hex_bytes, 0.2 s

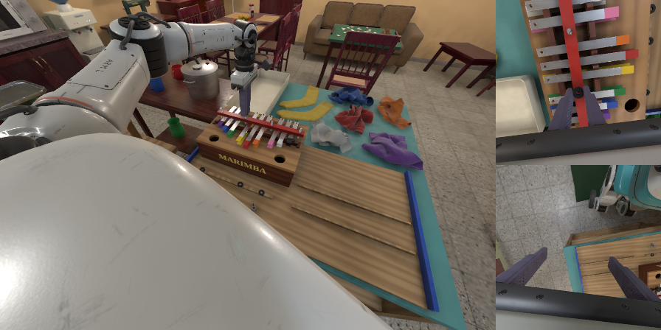R 393 89 -114, 0 100 0, -74 0 67, 128. L -10 401 603, 0 100 0, -39 0 -92, 22. Base. Head 42 52. Camera 586, 0 78 62, 100 0 0

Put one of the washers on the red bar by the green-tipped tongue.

800800800800800800000805809843800800800FFD800800800800800
